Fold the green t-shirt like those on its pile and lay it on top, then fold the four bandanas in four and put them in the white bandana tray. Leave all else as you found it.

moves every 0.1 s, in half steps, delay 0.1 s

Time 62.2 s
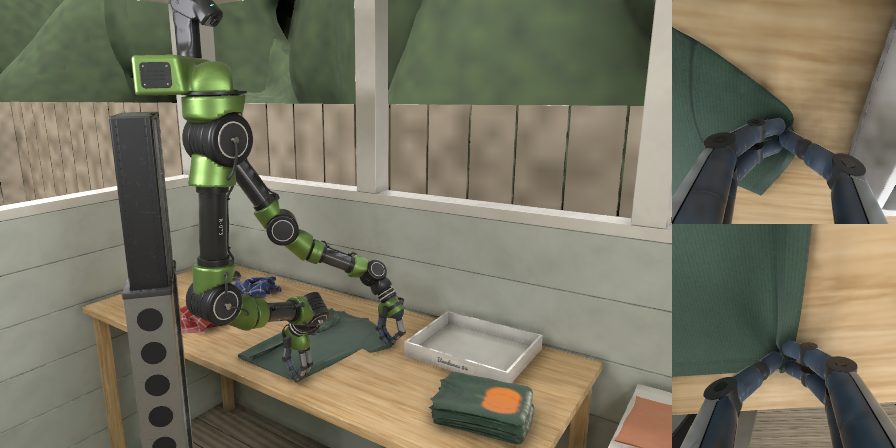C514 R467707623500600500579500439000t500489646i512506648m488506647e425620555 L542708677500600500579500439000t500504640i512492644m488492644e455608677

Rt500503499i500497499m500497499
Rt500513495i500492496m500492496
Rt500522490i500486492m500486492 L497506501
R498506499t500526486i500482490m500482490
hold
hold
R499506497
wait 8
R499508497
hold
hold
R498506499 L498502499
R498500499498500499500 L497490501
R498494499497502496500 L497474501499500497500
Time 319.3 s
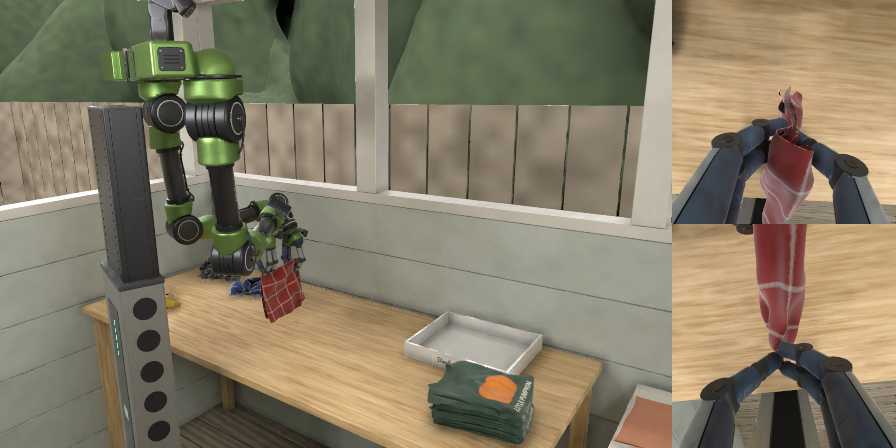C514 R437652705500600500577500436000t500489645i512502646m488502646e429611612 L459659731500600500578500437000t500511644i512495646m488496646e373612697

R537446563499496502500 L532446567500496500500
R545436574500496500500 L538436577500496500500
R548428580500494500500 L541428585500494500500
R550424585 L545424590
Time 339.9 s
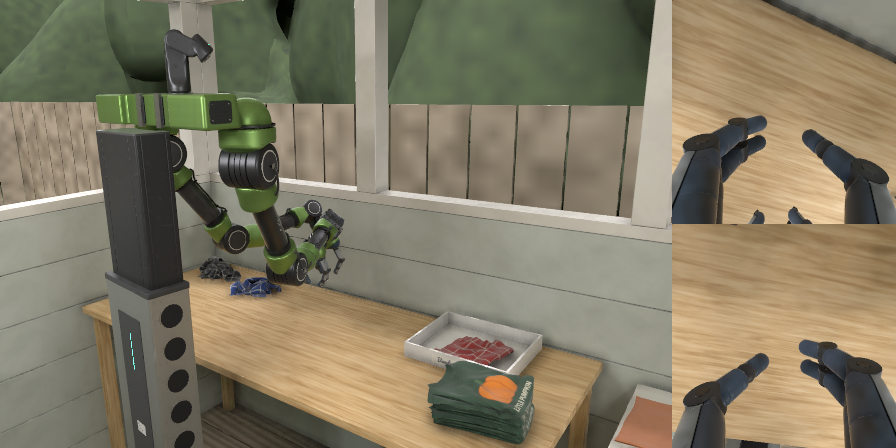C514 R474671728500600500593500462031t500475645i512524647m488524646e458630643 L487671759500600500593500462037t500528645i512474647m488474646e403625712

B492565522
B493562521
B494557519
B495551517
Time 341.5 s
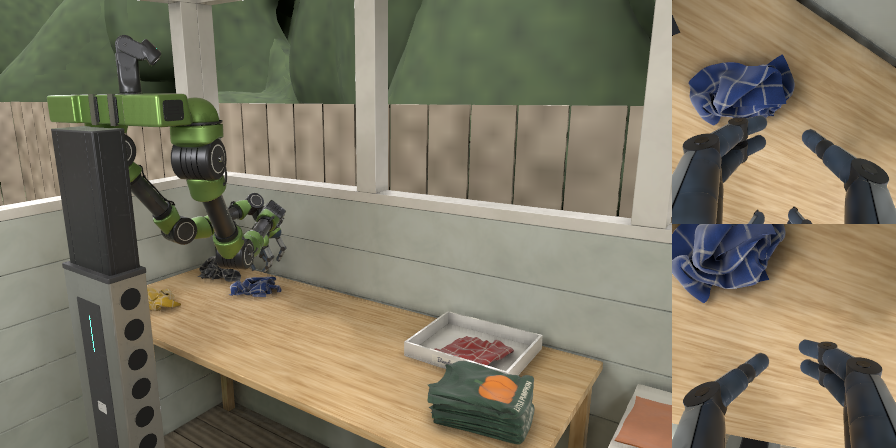C514 R422671765500600500596500472032t500475645i512524647m488524646e416630679 L431671798500600500596500473036t500527645i512474647m488474646e354625742

R509502500500530500500 L445490527500492500500t500498500m500501500
R509502505501532498500 L438488528500490500500t500495499i500504499m500504499
R510502507501534498500 L432488530500490500500t500499500i500501500m500501500
R509502514501538498500 L426488529500490500500t500496499i500504499m500503499
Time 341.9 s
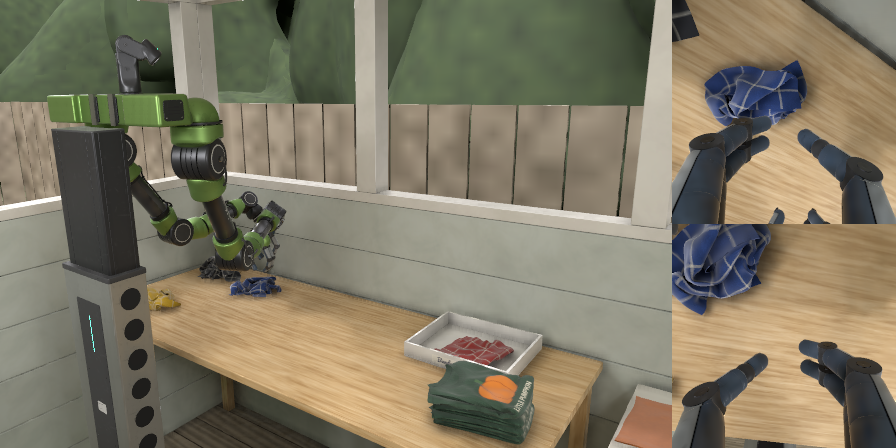C514 R423671766500600500591500459032t500475645i512524647m488524646e416631677 L423670802500600500597500477027t500523645i512479647m488478646e350626742

R510504519500542500500 L421486530500488500500t500501501i500499501m500500501
R512506529500546500500 L414486529500488500500
R514508537502548501500 L408486528500486500500m500499501
R517510545503548499500 L403484525500484500500t500501500i500499500
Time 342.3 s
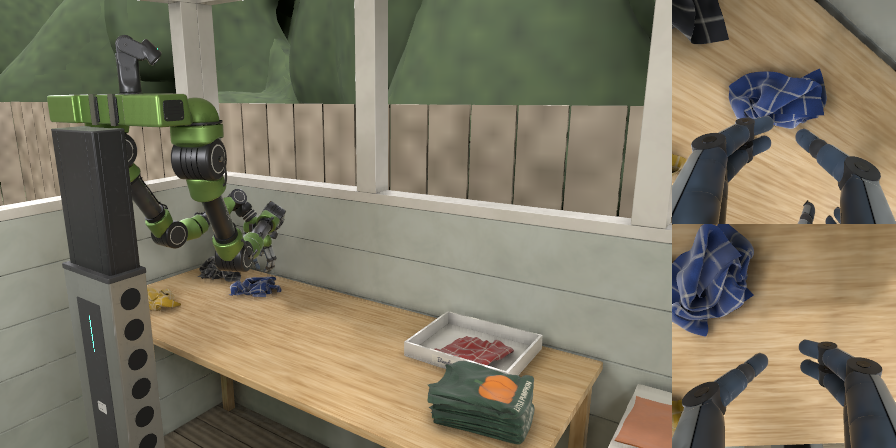C514 R425672768500600499580500440032t500475645i512524647m488524646e415631677 L411668807501600500599499483025t500521645i512480647m488479647e344629741

R517512550503550499500 L398486521500484500500
R515512553501550498500 L399484516501484503500
R514512555501550498500 L398486514501484503500
R510512558501548498500 L400486513501482503500
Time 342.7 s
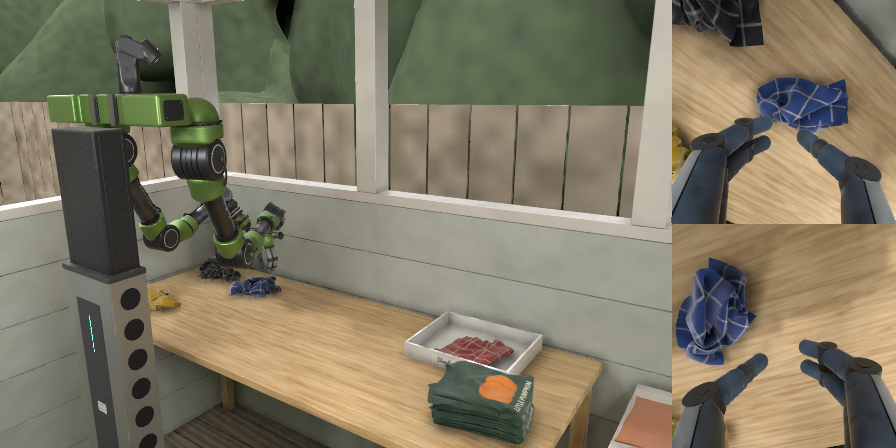C514 R427674776500600500562500421032t500475645i512524647m488524646e416629680 L396666811501600500600499491026t500522645i512479647m488479647e337632740

R507514560503546499500 L406488511500482500500
R504514561503542499500 L411488510500482500500
R502514560503540499500 L418490506500482500500
R501514557500536500500 L423490504499484502500
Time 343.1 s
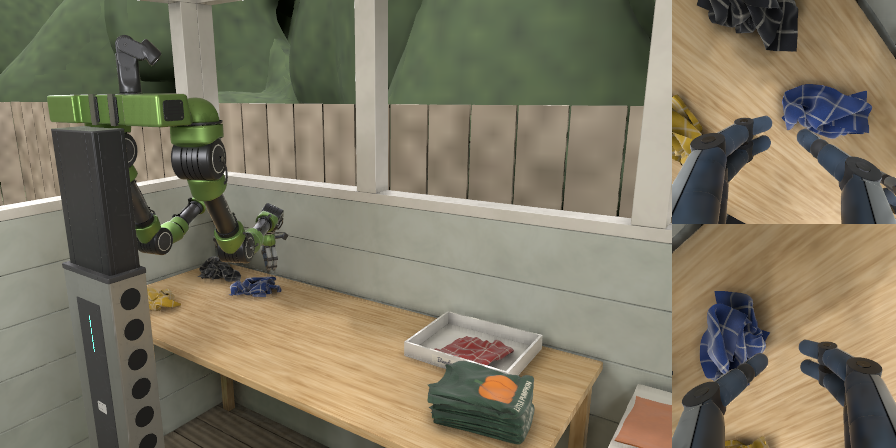C514 R429676785500600499540499408032t500474645i512524647m488524646e416626686 L381663813501600500600499500026t500522645i512479647m488479647e331634737

R500514556500534500500 L428492503499484502500
R498512555503532499500 L433494503499486502500
R496512550503528499500 L440494502500488500500
R497508535503520499500 L457496500500492500500
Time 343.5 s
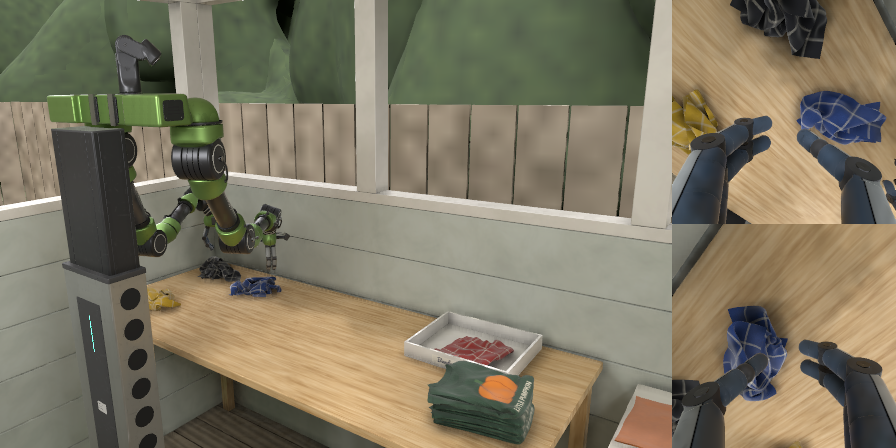C514 R429678795500600499522499402032t500474645i512524647m488524646e416620693 L370662814500600500600500509026t500522645i512479647m488479647e327635735

hold
R499502506
hold
hold
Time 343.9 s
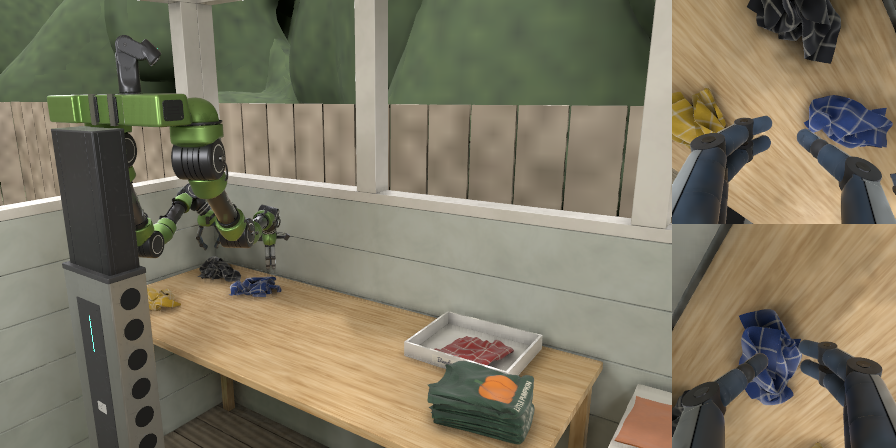C514 R429679799500600500513500401032t500474645i512524647m488524646e415617697 L365661814501600500599500513026t500522645i512479647m488479647e325636734

hold
R501494498504494502500t500497500i500504500m500503500 L497492496
R505488498507486504500 L496486495
R507482499510478507500t500497500 L493478492
R510478498511474508500 L491476491
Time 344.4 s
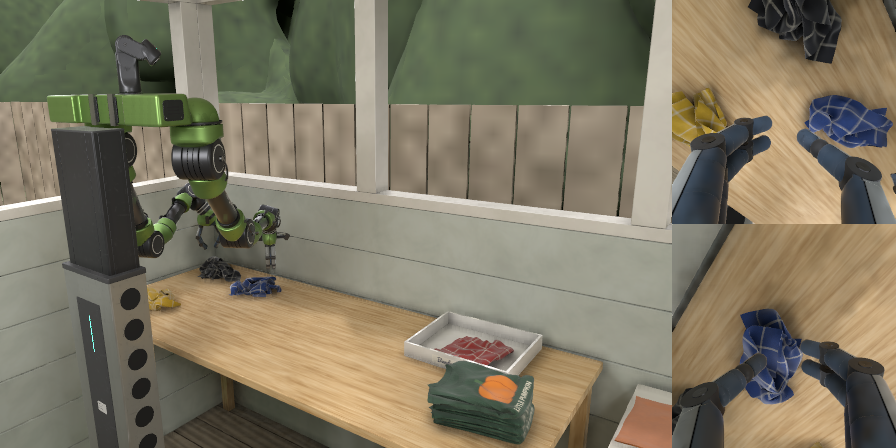C514 R429678800499600501515501401037t500473645i512526647m488526646e415618697 L364661814500600500599500513026t500522645i512479647m488479647e325636734

R509474500513470509500 L491472491
R512472499515468510500 L490470490
R511470501517464511500 L490466490
R513468500519460512500 L488466489
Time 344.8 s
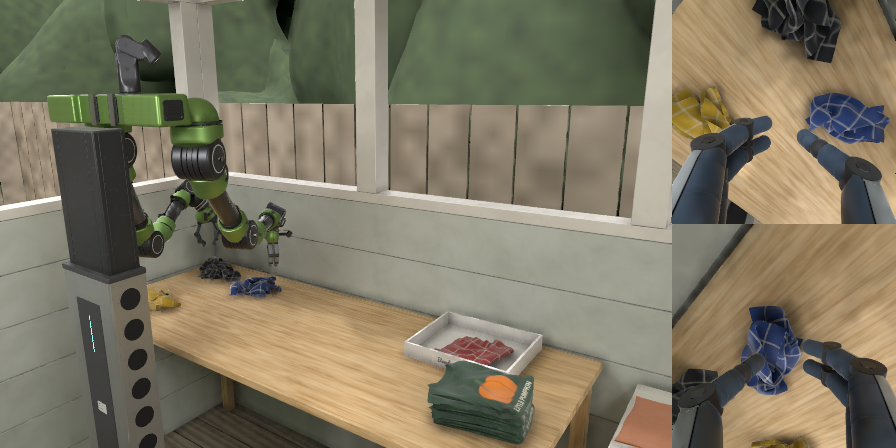C514 R430675800494600507530508405039t500471645i512528647m488527646e418619695 L363657813500600500599500513026t500522645i512479647m488479647e325636734

R513468500518458514500 L489462487
R515464501518456514500 L487462486
R515464501519456515500 L487460486
R515464501519456515500 L487460486
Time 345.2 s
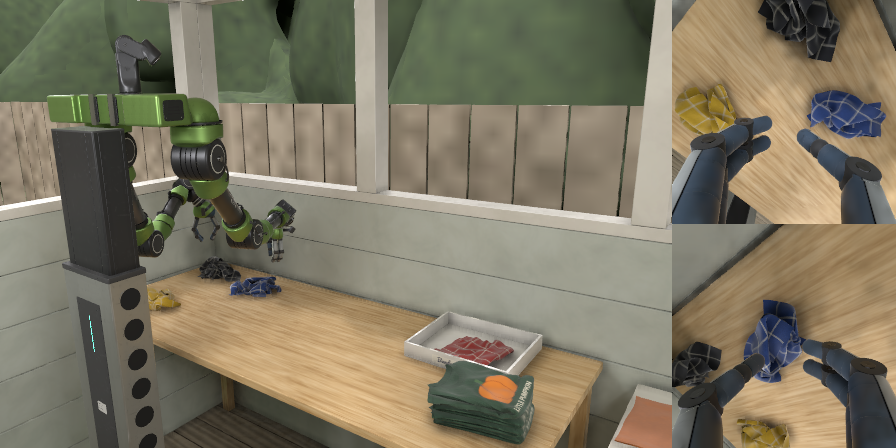C514 R432670800485598514549519415039t500471645i512528647m488527646e423617695 L361651812500600500599500513026t500522645i512479647m488479647e324635735

R513464500519456515500 L488460489
R513464500520458513500 L488460489
R513466500519460512500 L488462489
R512468502519462512500 L488466489
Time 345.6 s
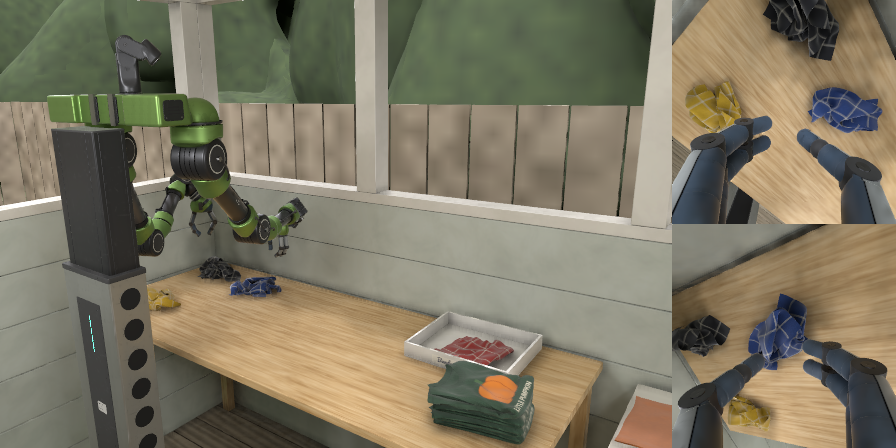C514 R434664801474595519565532431039t500471645i512528647m488527646e428613698 L359645810500600500599500513026t500522645i512479647m488479647e324635736

R511472501516466513500 L490468490
R511474501514468512500 L490472490
R509476500513472509500 L491474491
R507478499511474508500 L491476491
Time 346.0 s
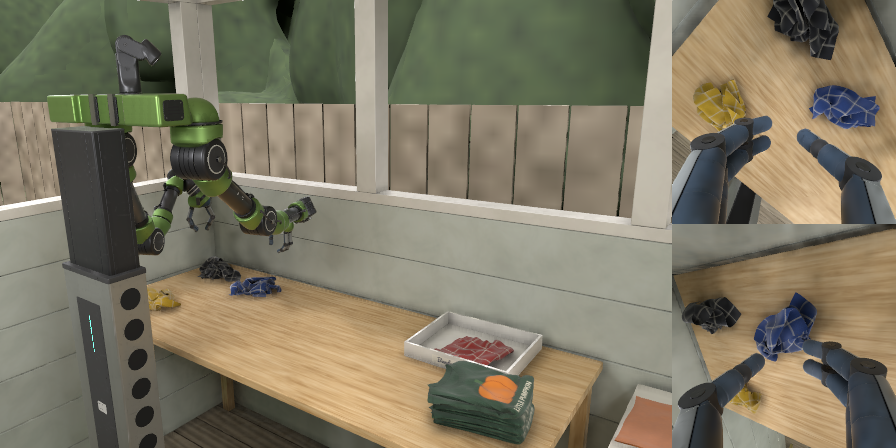C514 R436660802464591522574542448039t500471645i512528647m488527646e433607702 L358639809500600500599500513026t500522645i512479647m488479647e324634738

R505484498
hold
hold
R499500497500498500500
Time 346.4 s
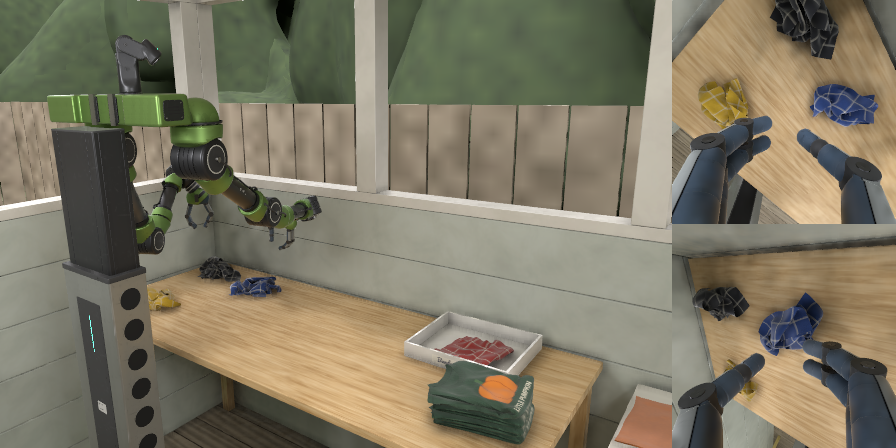C514 R437657802459588522578547458039t500471645i512528647m488527646e437601705 L357637808500600500599500513026t500522645i512479647m488479647e324634739

hold
hold
hold
hold
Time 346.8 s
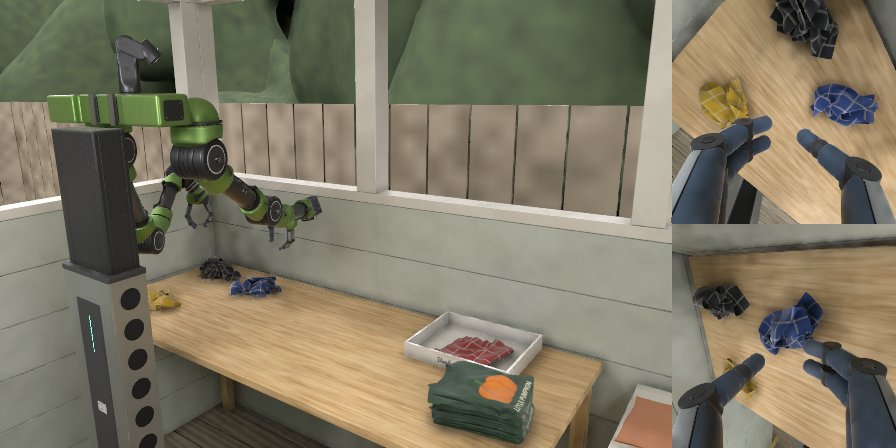C514 R437657802459588522578547459039t500471645i512528647m488527646e437600706 L357636808500600500599500513026t500522645i512479647m488479647e324634739

R499506497e502504501 L499506497e500506500
R499518497e502516501 L499518497e500520500
R499536497e502534501 L499536497e500536500
R499552497e501544503 L499554497e501550498
R500568500e503548504 L499568497e499558493
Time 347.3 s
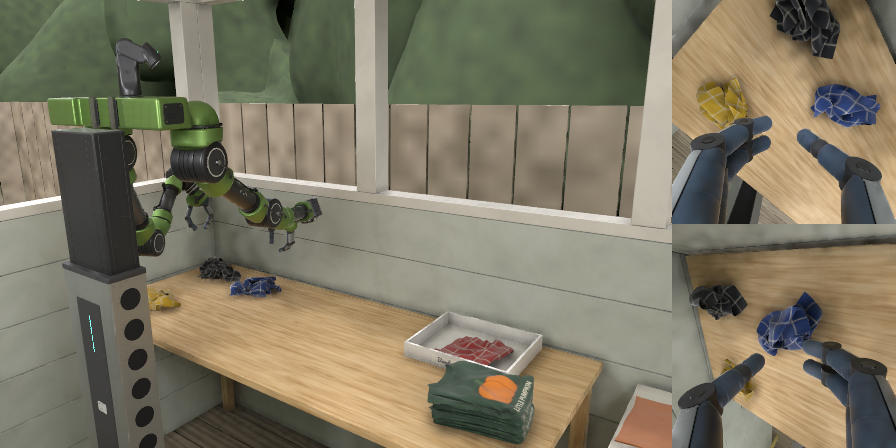C514 R437660802459588522578547459039t500471645i512528647m488527646e437602706 L357640808500600500599500513026t500522645i512479647m488479647e324636739

R500568500e503552504 L499568497e500560496
R499566497e503554504 L499566497e500562496
R499562497e502556501 L499562497e501560498
R499560497e500558500 L499560497e500558500
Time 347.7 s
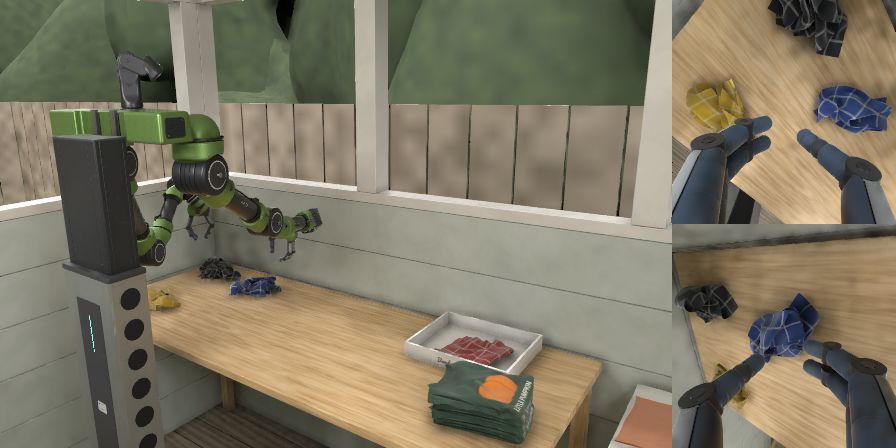C514 R437670802459588522578547459039t500471645i512528647m488527646e437610706 L357650808500600500599500513026t500522645i512479647m488479647e324645738

R499558497e500558500 L501558498e502558501
R499556497e500558500 L501556498e502558501
R499556497e500558500 L501558498e502558501
R499558497e502558501 L499560497e500558500
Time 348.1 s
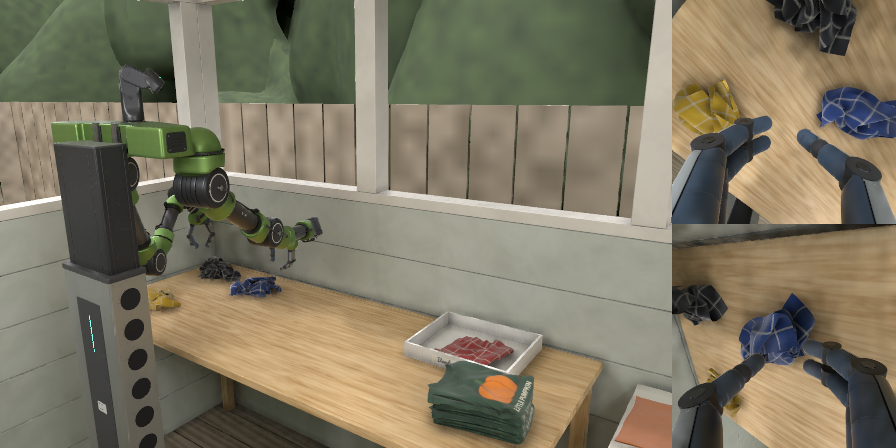C514 R437679802459588522578547459039t500471645i512528647m488527646e437619706 L357659808500600500599500513026t500522645i512479647m488479647e324654738

R499558497e500558500 L499558497e500558500
R499556497e500558500 L498556499e501558503
R499548497e499560497 L498548499e502556505
R499536497e499552497 L498536499e502546508
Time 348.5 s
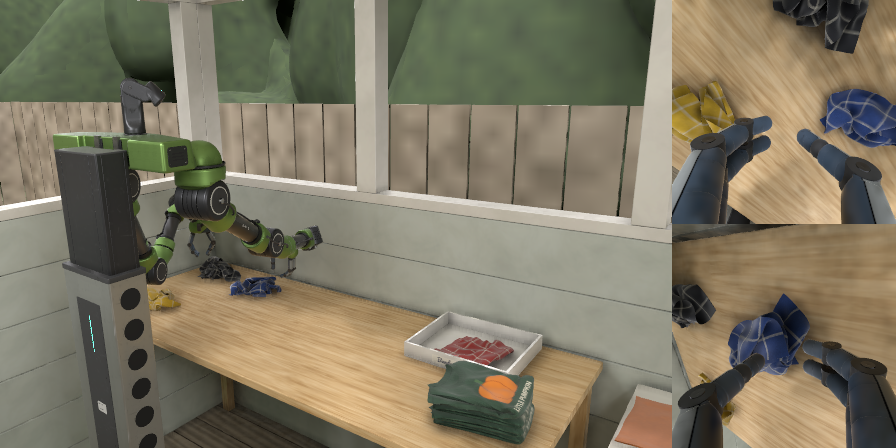C514 R437689802459588522578547459039t500471645i512528647m488527646e437631706 L357669808500600500599500513026t500522645i512479647m488479647e324665738

L499520497
hold
hold
hold
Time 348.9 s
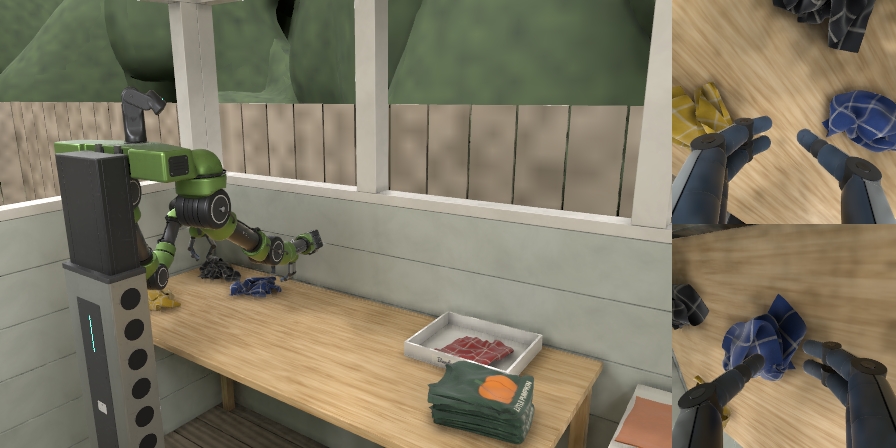C514 R437691802459588522578547459039t500471645i512528647m488527646e437635706 L357671808500600500599500513026t500522645i512479647m488479647e324669739

R496504498500508500500t500502500i500497500m500498500
R495504502500516500500i500498499m500499500
R490508502500526500500t500505499i500496499m500497500
R488508501502532501500t500501500i500499500m500501500
R488510501502536501500t500503499i500497500m500498500
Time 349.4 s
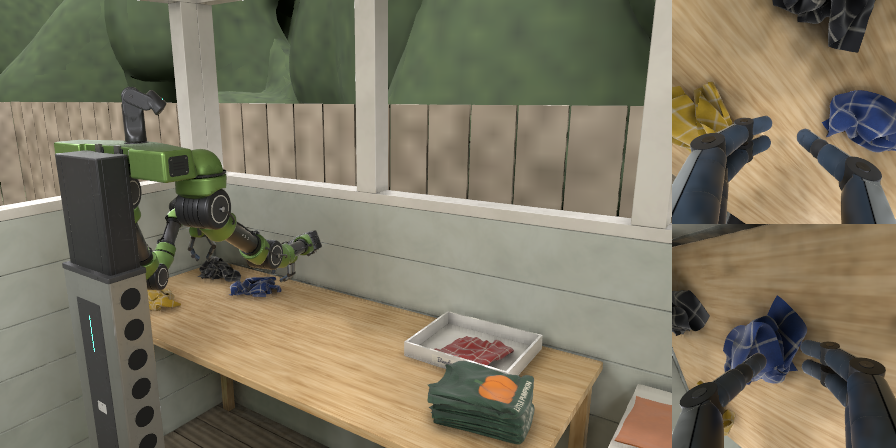C514 R436692802460589524575547454035t500473645i512525646m488526646e435639703 L357671808500600500599500513026t500522645i512479647m488479647e324669739

R488510501502538501500t500501501i500498501m500498501
R487508502502534501500t500502500i500499500m500498500
R488506501502530501500i500499500m500498500
R493504501503520499500
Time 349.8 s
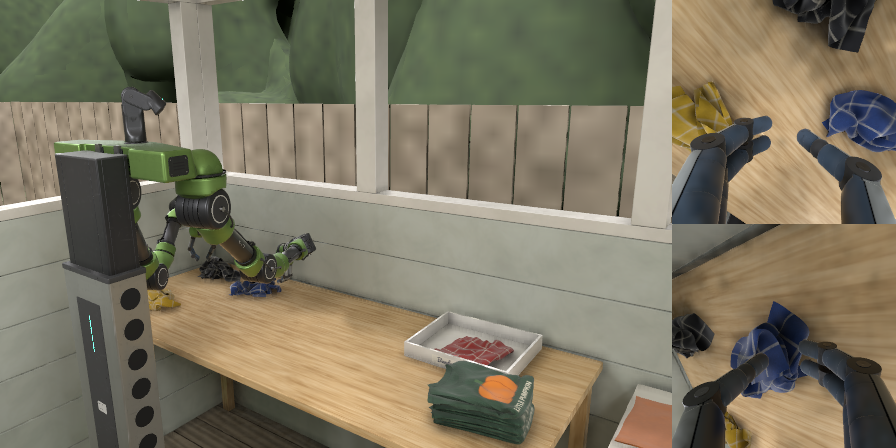C514 R434693803465588531565547440031t500475645i512523647m488524647e430649696 L357671808500600500599500513026t500522645i512479647m488479647e324669739

hold
R498502499
R499502497500502500500
hold
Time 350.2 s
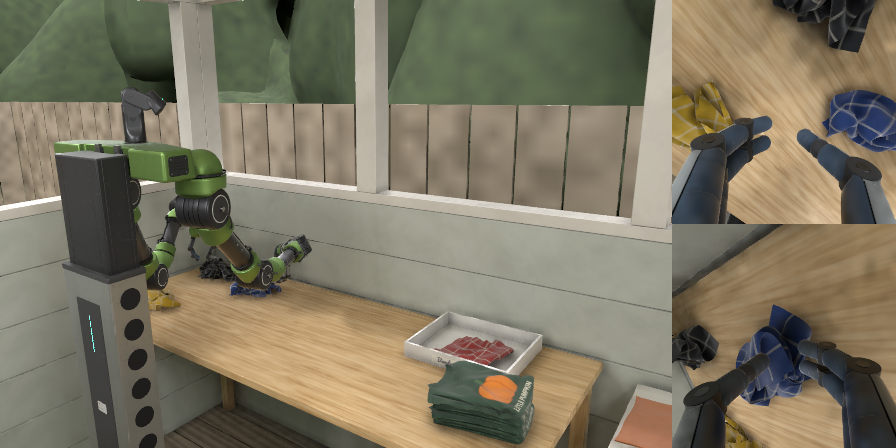C514 R434694803468588535560547435030t500476645i512523646m488523646e428653693 L357671808500600500599500513026t500522645i512479647m488479647e324669739

hold
R494498503
R488496510
R484494514
R485492512
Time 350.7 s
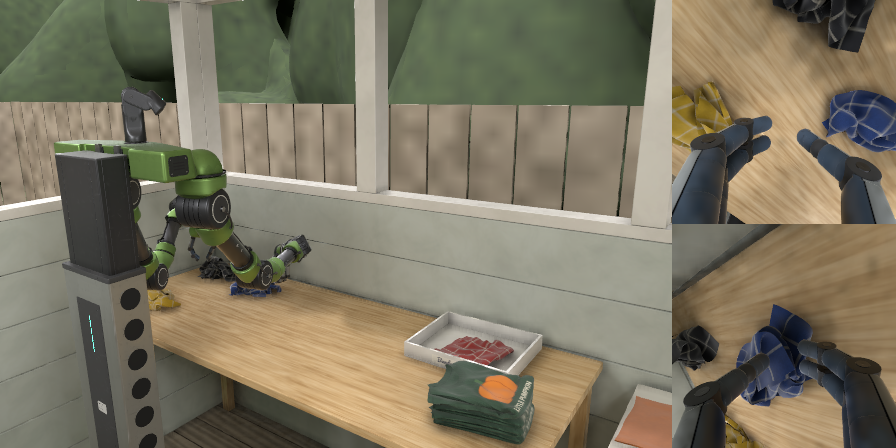C514 R433694804468588535560547435030t500476645i512523646m488523646e428652693 L357671808500600500599500513026t500522645i512479647m488479647e324669739

R485490510
R486486509
R487484511
R487482511
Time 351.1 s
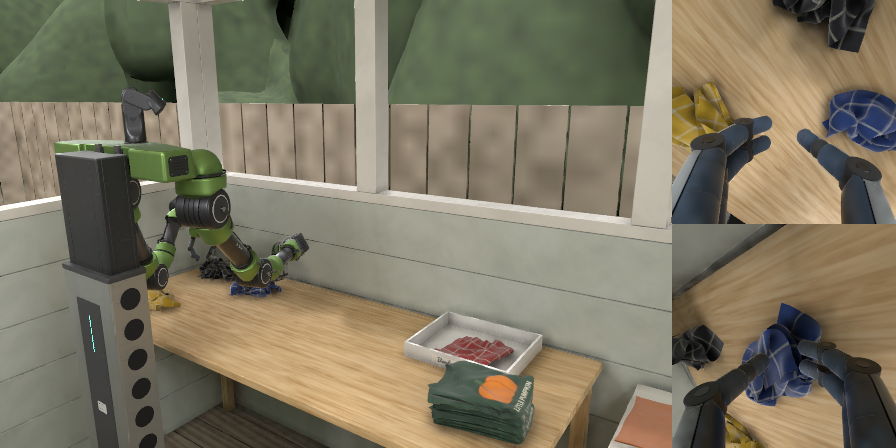C514 R430692806468588535560547435030t500476645i512523646m488523646e427651695 L357671808500600500599500513026t500522645i512479647m488479647e324669739

R488484510
R488486510
R489488508
R487492507
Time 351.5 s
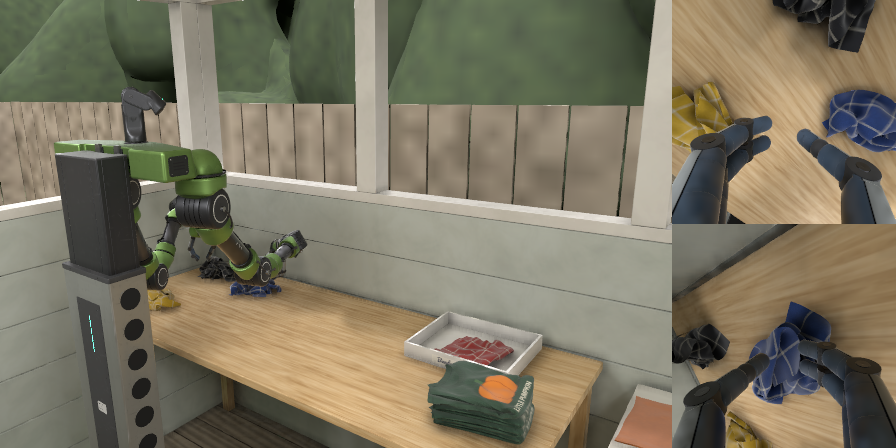C514 R429690808468588535560547435030t500476645i512523646m488523646e427650696 L357671808500600500599500513026t500522645i512479647m488479647e324669739

R491496504
hold
R497498501
hold
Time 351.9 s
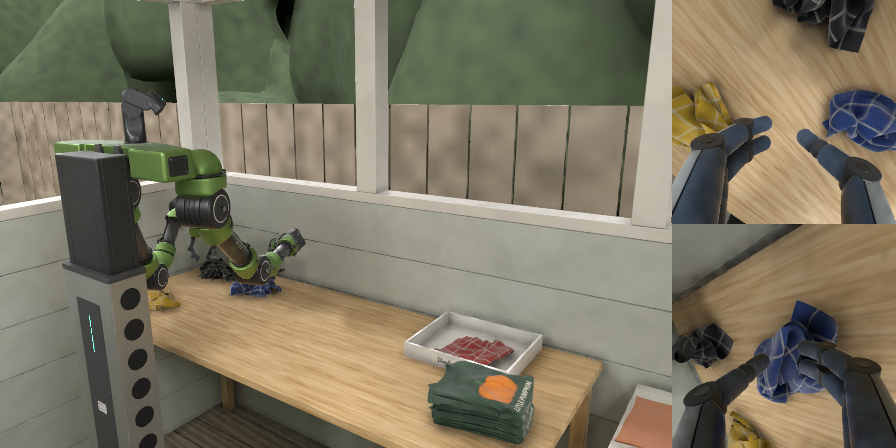C514 R428689809468588535560547435030t500476645i512523646m488523646e426650697 L357671808500600500599500513026t500522645i512479647m488479647e324669739

hold
R496504495
R495508493
R492512489
R492512489
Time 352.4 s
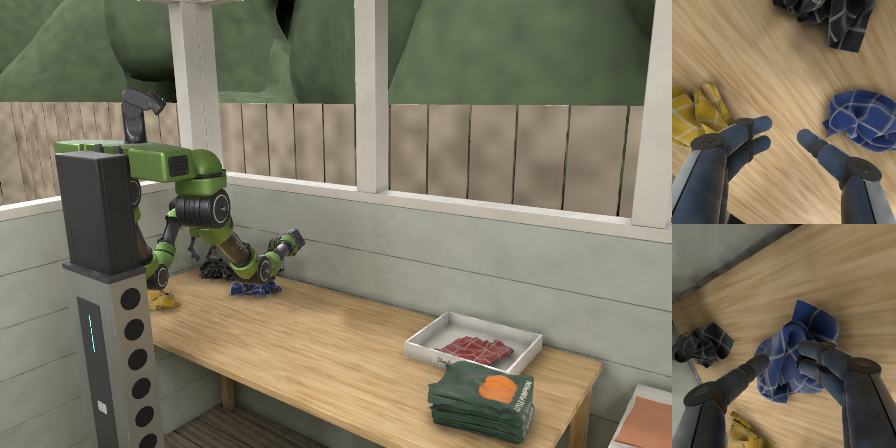C514 R427689809468588535560547435030t500476645i512523646m488523646e426650697 L357671808500600500599500513026t500522645i512479647m488479647e324669739

hold
hold
R497502496
hold
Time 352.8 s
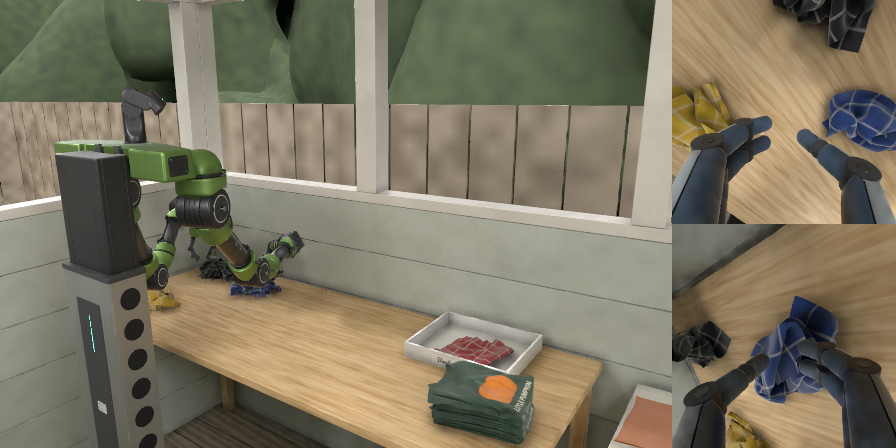C514 R426690808468588535560547435030t500476645i512523646m488523646e425651696 L357671808500600500599500513026t500522645i512479647m488479647e324669739

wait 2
R500500496t500503500i500496500m500496500
R503502495t500504500i500495500
R504504493m500495500
R505506491t500504500i500495500m500495500
R505506491t500504500i500495500m500495500
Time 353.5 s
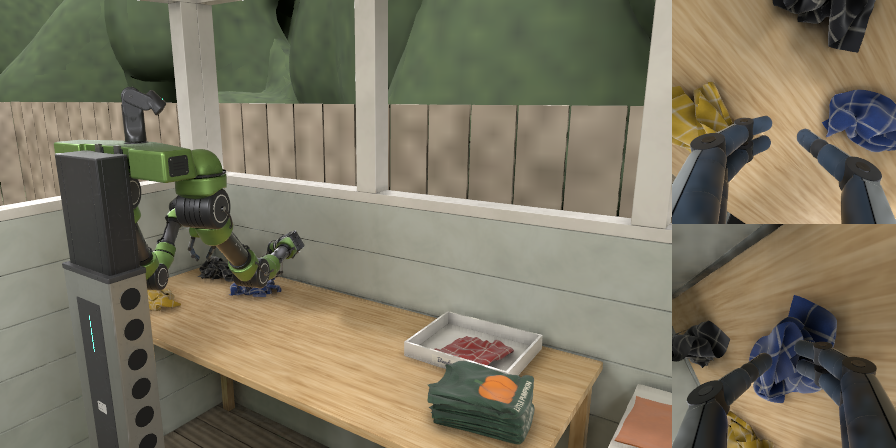C514 R426691807468588535560547435023t500479645i512519646m488519646e425652695 L357671808500600500599500513026t500522645i512479647m488479647e324669739

R505504491t500504500i500495500m500495500
R504504493t500504500i500495500m500495500
R504504493t500504500i500495500m500495500
R504504493t500504500i500495500m500495500
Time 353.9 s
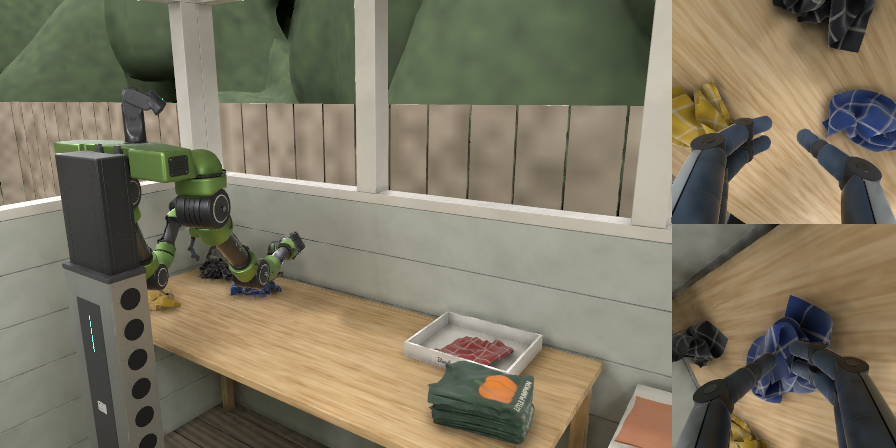C514 R427691806468588535560547435012t500484645i512513647m488514646e425652694 L357671808500600500599500513026t500522645i512479647m488479647e324669739

R504504493t500504500i500495500m500495500
Rt500504500i500495500m500495500
R503502495t500504500i500495500m500495500
Rt500504500i500495500m500495500
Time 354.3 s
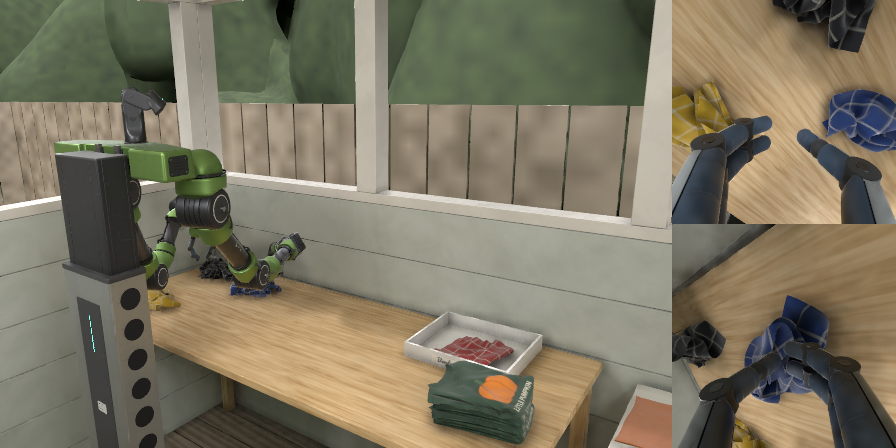C514 R428692806468588535560547435002t500489645i512508647m488508647e426653694 L357671808500600500599500513026t500522645i512479647m488479647e324669739

Rt500504500i500495500m500495500
Rt500504501i500495500m500495500
Rt500504501
Rt500506499m500496499
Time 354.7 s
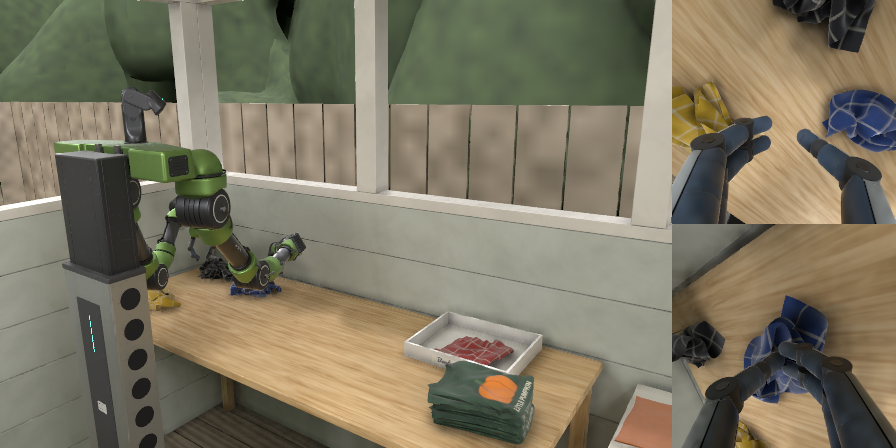C514 R428692805468588535560547435000t500492646i512503647m488504647e426653694 L357671808500600500599500513026t500522645i512479647m488479647e324669739

Rt500504498i500497498
Rt500507496i500494497m500492496
Rt500510495i500491496m500490495
Rt500511495m500489495
hold
Rm500490496
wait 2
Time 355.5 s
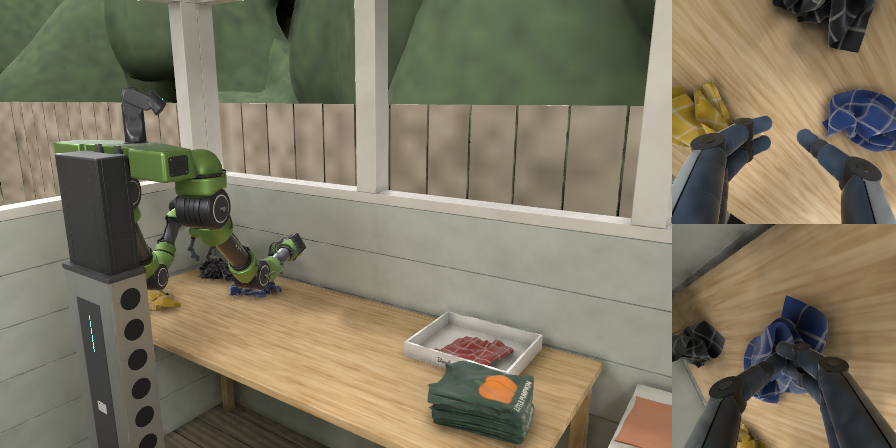C514 R428692805468588535560547435000t500494646i512501647m488503648e426653694 L357671808500600500599500513026t500522645i512479647m488479647e324669739

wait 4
R497500501t500509496i500493497m500491496
R495498504t500503497i500500498m500498497
R492496507t500493499i500510499m500508499
R491496509t500488500i500511500m500515500
R489496508t500487501i500513501m500514500
R489496508t500492501i500510501m500509500
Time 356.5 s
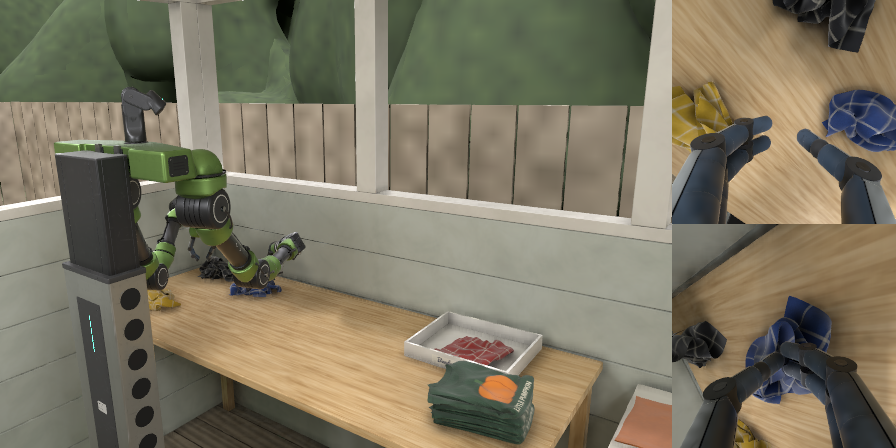C514 R427692806468588535560547435002t500489645i512507646m488509647e425652695 L357671808500600500599500513026t500522645i512479647m488479647e324669739

R489496508t500497500m500503500
R489498508
R489498508
R490500506
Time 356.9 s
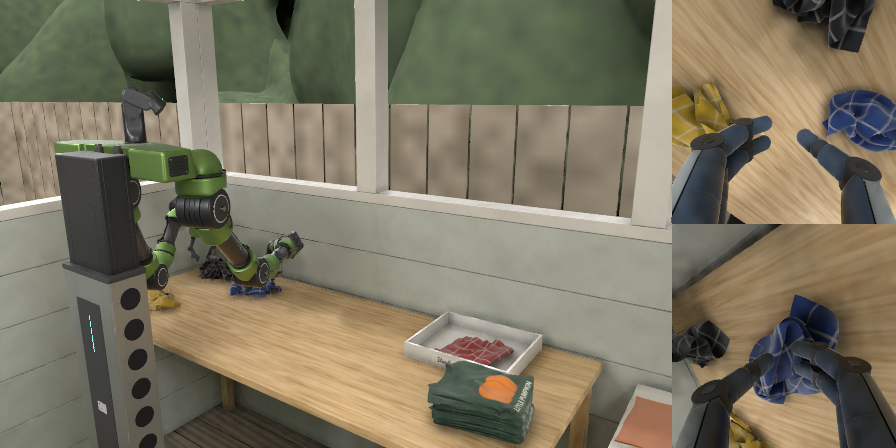C514 R426691808468588535560547435018t500482645i512517647m488517647e425651696 L357671808500600500599500513026t500522645i512479647m488479647e324669739

hold
hold
R498500499
hold
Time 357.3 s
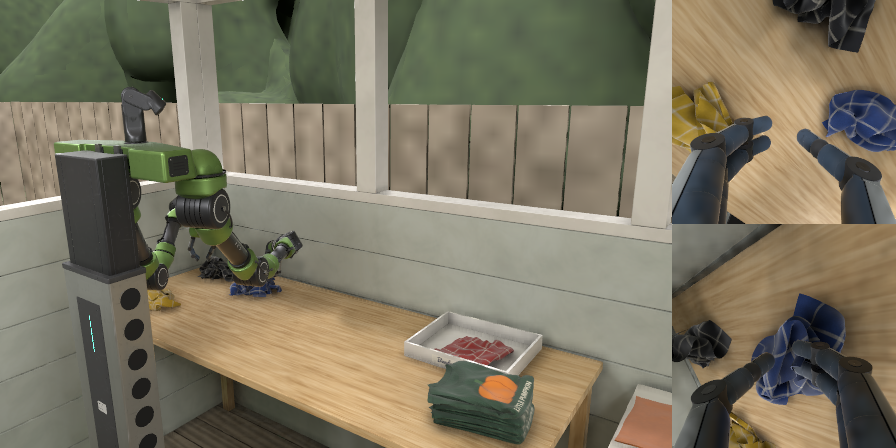C514 R424691809468588535560547435018t500482645i512517647m488517647e424651696 L357671808500600500599500513026t500522645i512479647m488479647e324669739

hold
R502502496t500505500i500494500m500494500
R503504495
R506504494i500494500m500494500
R506504494t500505500i500494499m500494499
R506504494t500505500i500494500m500494500
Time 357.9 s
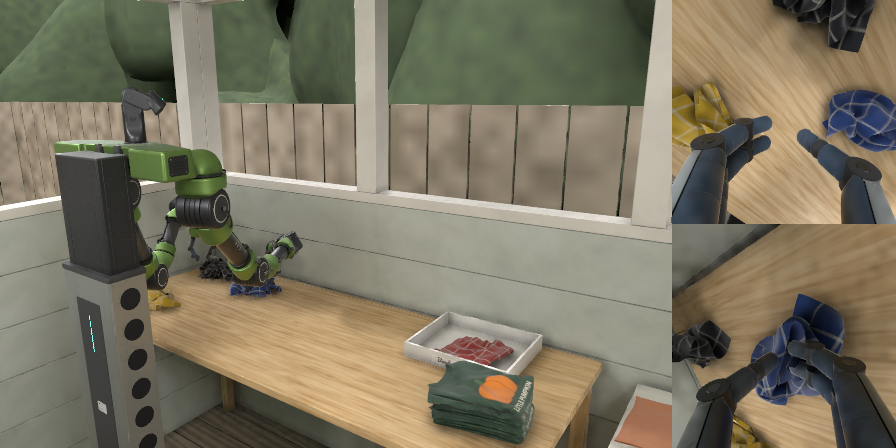C514 R425692809468588535560547435009t500486645i512512647m488512647e425651696 L357671808500600500599500513026t500522645i512479647m488479647e324669739

R504504493t500505500i500495500m500495500
R505504491t500505500i500495500m500495500
R505504491t500505500i500494500m500494500
Rt500505500i500494500m500494500
